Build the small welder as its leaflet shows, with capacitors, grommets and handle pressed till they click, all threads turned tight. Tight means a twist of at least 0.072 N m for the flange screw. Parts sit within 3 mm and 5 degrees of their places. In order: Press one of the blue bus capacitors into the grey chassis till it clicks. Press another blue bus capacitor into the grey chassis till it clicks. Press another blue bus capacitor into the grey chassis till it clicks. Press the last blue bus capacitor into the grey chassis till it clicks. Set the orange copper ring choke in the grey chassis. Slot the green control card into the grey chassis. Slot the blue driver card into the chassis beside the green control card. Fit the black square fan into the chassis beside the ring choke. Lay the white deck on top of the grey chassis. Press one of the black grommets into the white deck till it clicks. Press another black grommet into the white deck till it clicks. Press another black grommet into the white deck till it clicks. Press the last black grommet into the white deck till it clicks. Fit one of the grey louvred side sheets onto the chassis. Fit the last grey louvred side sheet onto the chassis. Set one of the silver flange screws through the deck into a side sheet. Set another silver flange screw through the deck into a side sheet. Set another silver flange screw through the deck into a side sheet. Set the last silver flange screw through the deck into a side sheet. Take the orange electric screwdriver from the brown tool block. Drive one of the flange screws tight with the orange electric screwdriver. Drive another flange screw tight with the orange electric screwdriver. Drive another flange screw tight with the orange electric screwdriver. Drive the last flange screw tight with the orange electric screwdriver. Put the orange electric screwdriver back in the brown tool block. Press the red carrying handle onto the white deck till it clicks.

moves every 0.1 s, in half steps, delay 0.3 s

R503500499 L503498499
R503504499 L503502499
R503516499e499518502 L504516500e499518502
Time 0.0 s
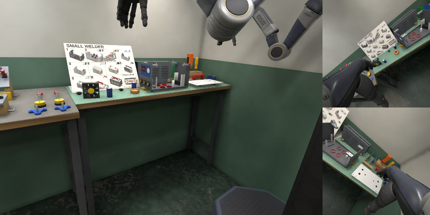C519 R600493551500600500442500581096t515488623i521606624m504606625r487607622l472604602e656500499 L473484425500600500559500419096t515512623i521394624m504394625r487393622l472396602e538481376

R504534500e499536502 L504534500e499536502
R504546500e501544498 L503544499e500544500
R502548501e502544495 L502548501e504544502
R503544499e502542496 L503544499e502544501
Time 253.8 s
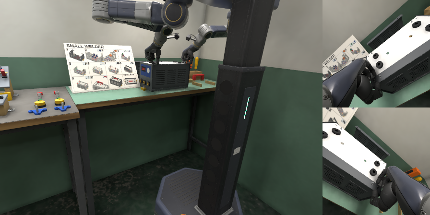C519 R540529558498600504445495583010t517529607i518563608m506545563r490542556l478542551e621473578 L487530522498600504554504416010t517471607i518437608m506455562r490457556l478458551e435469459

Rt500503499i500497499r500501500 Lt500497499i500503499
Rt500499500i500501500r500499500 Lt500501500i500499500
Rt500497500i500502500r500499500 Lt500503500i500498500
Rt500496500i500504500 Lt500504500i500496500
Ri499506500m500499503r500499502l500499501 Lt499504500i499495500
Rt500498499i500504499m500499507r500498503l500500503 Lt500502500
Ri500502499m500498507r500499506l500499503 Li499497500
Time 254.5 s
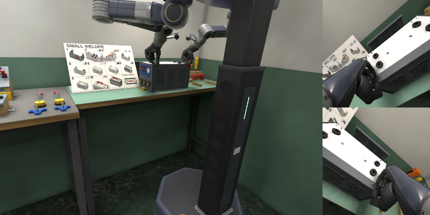C519 R540529558498600504445495583013t517527607i518564608m506545563r490542556l478542551e621473578 L487530522498600504554504416012t517473607i518436608m506455562r490457556l478458551e435469459

Rt500500499m500499507l501498506
Rm500500505r500500503
Rr500500502l500500503
Rr500500502l500500502
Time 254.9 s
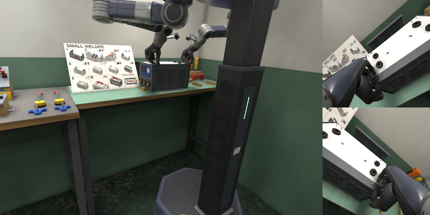C519 R540529558498600504445495583016t517525606i517569608m506543570r490540561l478540555e621473578 L487530522498600504554505416017t517476607i517431608m506455562r490457556l478458551e435469459

Rm500500501r500500502
Rr500500502
Rr500500502
Rl501500501 L503498499
hold
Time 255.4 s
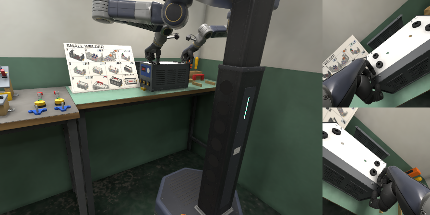C519 R540529558498600504445495583017t517525606i517569608m506543574r490540565l478539559e621473578 L487530522498600504554505416018t517476607i517431608m506455562r490457556l478458551e435469459

Lm500501503r500502502l500501502
Lm500502507r500501504l500501503
Lt500499499m500502508r500503505l501502505
Li500501499m500501507r500501506l501501503
R503486499 L503486499m500500505r500500504l501502504
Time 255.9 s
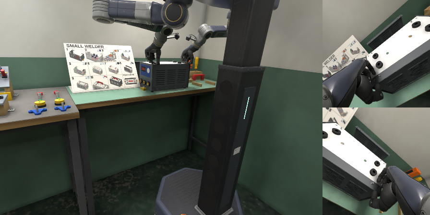C519 R540529558498600504445495583016t517525606i517569608m506543574r490540566l479539560e621473578 L487530522498600504554504416017t517476607i517431608m506455564r490458557l478458552e435469459

R502464501 L503466499r500499504
R486464525499500502500 L498450510m500499502r500500502l500501503e503468499
R464484563499500504500e516492493 L491440529r500500502e500476500
R452498588496500505500e513502494 L483456558503500497500r500501501e504484510
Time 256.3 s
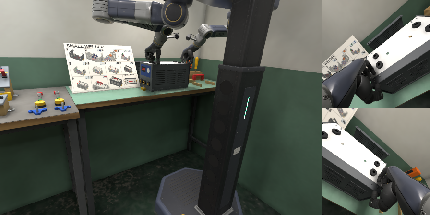C519 R540527558498600504445495584017t517525606i517569608m506543574r490540566l479539560e621471577 L487527523498600504554505416015t517475606i517432607m506457573r490459563l479461557e435467459

R449502596495500507500e506510496 L475488583504500495500e506498524
R449502596497500507500e493510501 L470508596502500494500r500500501e506510535
R449502594498500506500e484510507 L471512598504500495500e507522542
R449502594498500506500e474510507 L472512597504500495500e509520542
